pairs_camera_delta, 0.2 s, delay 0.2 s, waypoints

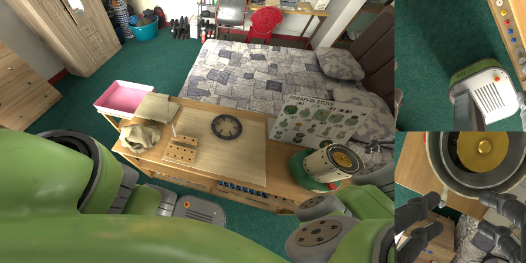R 723 99 520, 2 52 86, -25 -83 50, 39, tips 18 -27 146, 18 28 147, -18 27 146, -18 -27 147. L -496 291 685, 0 53 85, 70 -60 38, 126, tips 18 74 147, 18 -74 147, -18 -74 147, -18 74 147. Base. Camera 785, 0 -53 -85

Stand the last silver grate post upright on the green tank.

R: position x=-114 y=-50 z=+40 rotation rx=-0.6 ry=-2.3 rz=-2.7 grip=+1 thumb thumb_x=+0 thumb_y=+0 thumb_z=+0 index index_x=+0 index_y=+1 index_z=+0 middle middle_x=+0 middle_y=+1 middle_z=+0 ring ring_x=+0 ring_y=-1 ring_z=+0 | L: position x=+0 y=+1 z=+1 rotation rx=+0.1 ry=+0.4 rz=+0.3 | base forward=+0 left=+1 turn_left=+0.0
